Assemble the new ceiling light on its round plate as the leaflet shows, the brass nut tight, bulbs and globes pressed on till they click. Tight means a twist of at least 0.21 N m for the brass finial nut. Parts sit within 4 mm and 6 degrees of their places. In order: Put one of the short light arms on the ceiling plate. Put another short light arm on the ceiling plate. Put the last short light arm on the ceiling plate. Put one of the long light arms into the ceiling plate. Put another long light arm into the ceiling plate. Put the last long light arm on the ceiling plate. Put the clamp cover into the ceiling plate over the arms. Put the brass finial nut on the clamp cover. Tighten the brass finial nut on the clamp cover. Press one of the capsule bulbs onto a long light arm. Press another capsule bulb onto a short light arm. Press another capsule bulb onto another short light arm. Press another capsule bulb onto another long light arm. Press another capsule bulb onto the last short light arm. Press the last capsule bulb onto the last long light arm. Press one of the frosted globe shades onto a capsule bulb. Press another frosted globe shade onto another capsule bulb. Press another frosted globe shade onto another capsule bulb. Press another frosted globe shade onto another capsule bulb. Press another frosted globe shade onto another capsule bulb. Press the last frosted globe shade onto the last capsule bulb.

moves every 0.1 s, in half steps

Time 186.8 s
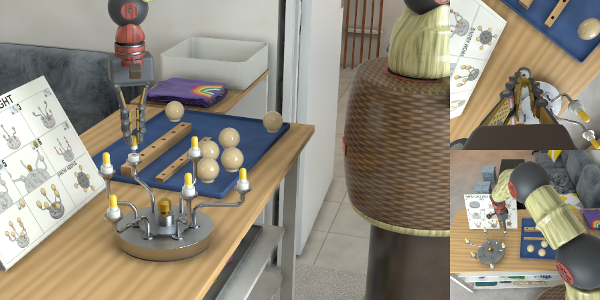C521 R453640633500600500596500528011e533503650

hold
R501496502498498499500
R501496502
R501496502500500500500
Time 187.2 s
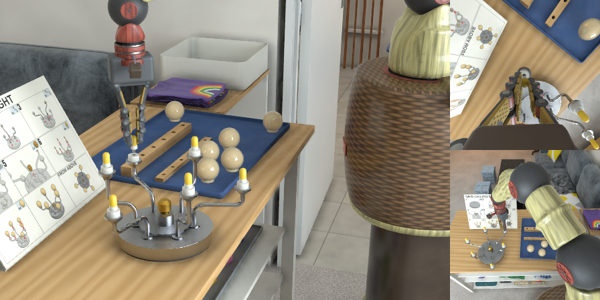C521 R452640633500600500596500529011e532503650

hold
hold
hold
hold
R503496505
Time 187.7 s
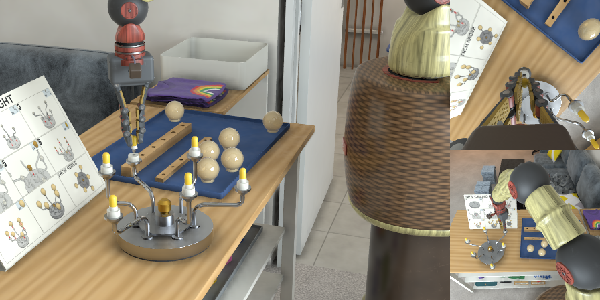C521 R452640633500600500596500528011e532503650

hold
R503496505
hold
hold
hold
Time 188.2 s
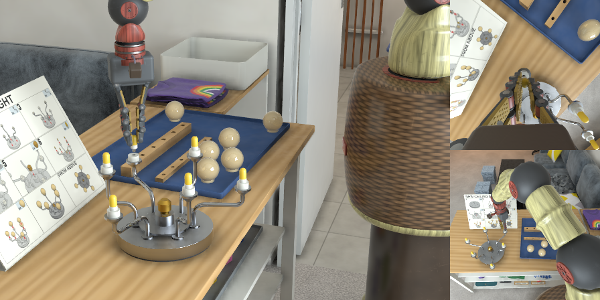C521 R452640634500600500596500528011e532503650

R501500502
R499506502502500499500
R501508502
R501508502500500500500
